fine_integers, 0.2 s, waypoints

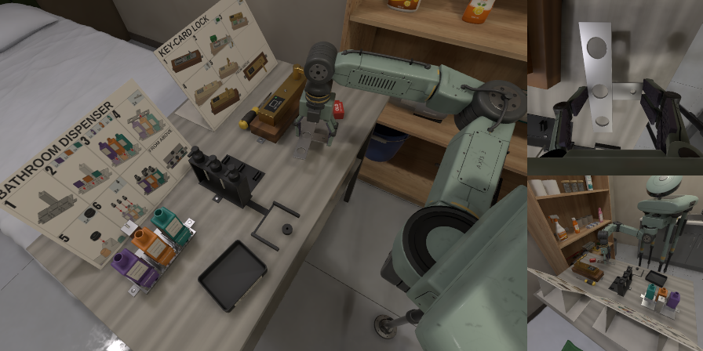R 652 -151 853, 0 0 -100, -83 -56 0, 84. Base. Camera 258 271 1509, 48 -28 -83, -61 -79 -9
65238,-15146,85267,-27708,14785,-1,8431,0,0,0

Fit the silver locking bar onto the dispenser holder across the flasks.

65341,-12740,89967,-25700,18051,-3,7677,0,-17,0
